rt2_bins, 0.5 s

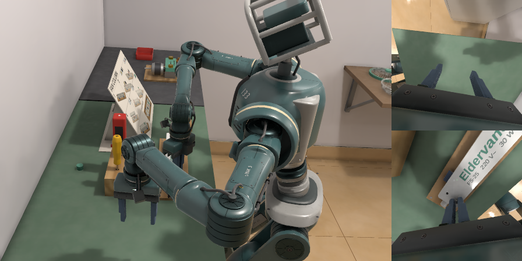R 311 37 78, -1 0 -100, -39 -92 0, 8. L 320 370 139, -2 0 -100, 98 17 -2, 66. Base. Camera 23 1139 862, 19 -85 -49, -96 -25 8

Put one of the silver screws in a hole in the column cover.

0 128 128 123 128 128 128 255 128 128 128 128 128 128 101 128 128 128
